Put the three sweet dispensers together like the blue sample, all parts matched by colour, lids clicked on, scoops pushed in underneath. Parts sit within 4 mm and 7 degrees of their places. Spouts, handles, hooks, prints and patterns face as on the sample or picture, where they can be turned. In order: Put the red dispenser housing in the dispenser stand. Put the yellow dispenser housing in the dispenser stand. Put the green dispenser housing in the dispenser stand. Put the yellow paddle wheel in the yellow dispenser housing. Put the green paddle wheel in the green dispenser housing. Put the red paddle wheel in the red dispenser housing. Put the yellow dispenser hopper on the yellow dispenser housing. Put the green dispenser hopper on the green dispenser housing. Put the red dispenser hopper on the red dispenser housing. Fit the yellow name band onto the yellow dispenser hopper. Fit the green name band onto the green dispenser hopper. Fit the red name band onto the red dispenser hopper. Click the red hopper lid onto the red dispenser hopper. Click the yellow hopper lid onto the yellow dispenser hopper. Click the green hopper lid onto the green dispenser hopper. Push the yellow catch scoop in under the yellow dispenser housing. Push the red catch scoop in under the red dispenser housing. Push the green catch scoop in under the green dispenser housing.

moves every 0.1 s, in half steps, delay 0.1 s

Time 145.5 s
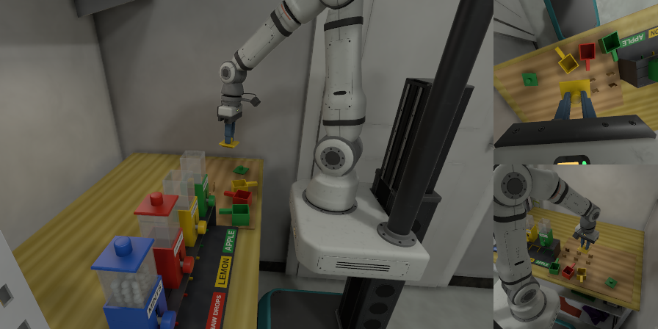C526 R487581462493600497469495405019e556471424

R474456402496494505500
R475456400496492505500
R475456400497492503500
R475456400497494503500
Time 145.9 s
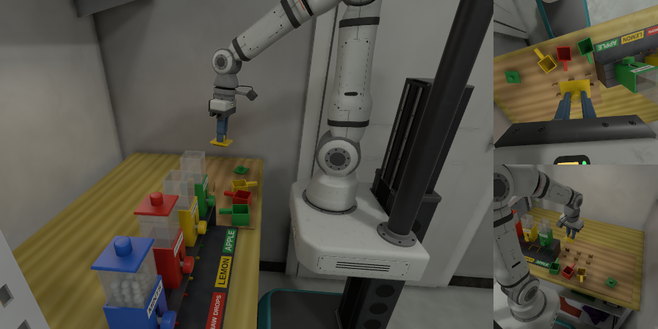C526 R482572441490599495474492404019e564470418

R475456400497494503500
R475456400497492503500
R473456399497492503500
R473456399495494503500
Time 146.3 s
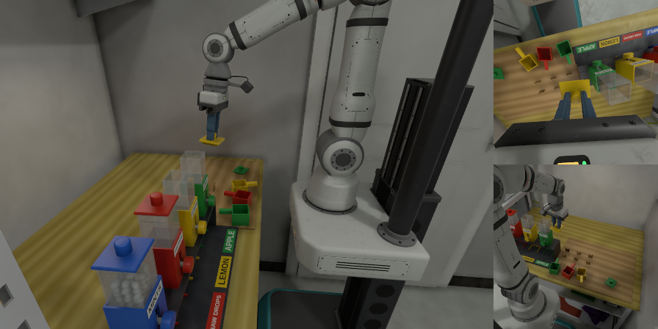C526 R477563420489599493479491403019e569470417

R475456400495494503500
R475456400497494503500
R473458399497492503500
R472462397497492503500
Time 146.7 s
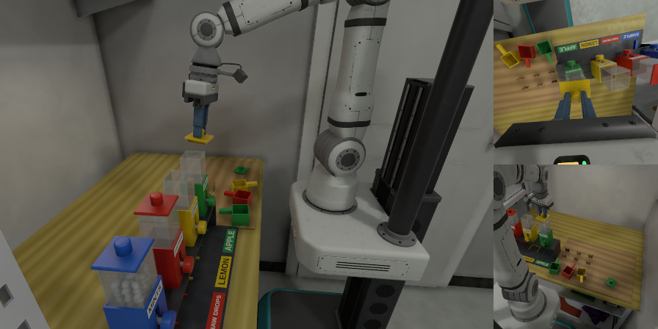C526 R472554399487599491484489402019e567470417

R474474397495494503500
R475504406495494503500
R479536420497494503500
R486550450
